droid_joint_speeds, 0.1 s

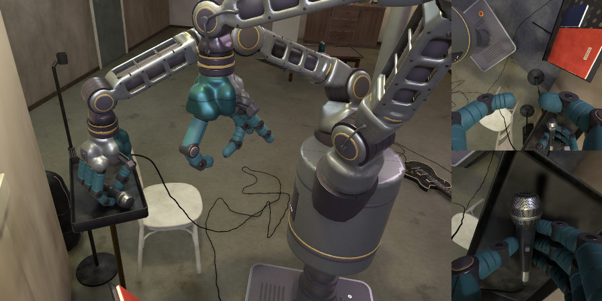R joints -37 72 -4 51 -22 69 -18, 772 269 1089, 10 -11 -99, 47 88 -5, 27, tips 0 -30 231, 37 26 234, 0 25 234, -37 22 234. L joints -44 -14 -42 123 -31 73 -109, 402 358 1315, -4 1 -100, 55 83 -2, 40, tips 0 35 208, 37 -164 207, 0 -33 210, -37 -164 206. Torso joints 216. Camera 252 1095 1794, 15 -85 -51, -98 -20 4

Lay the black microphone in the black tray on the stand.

[0.00, 0.00, 0.00, 0.00, 0.00, 0.00, 0.00, 0.86, 0.000, -0.011, 0.000, 0.000, 0.000, 0.000, 0.000, 0.010, 0.001, 0.000, 0.000, 0.000, 0.00, 0.00, 0.00, 0.00, 0.00, 0.00, 0.00, 0.80, 0.000, 0.000, 0.000, 0.000, 0.000, 0.000, 0.000, 0.000, 0.000, 0.000, 0.000, 0.000, 0.000]
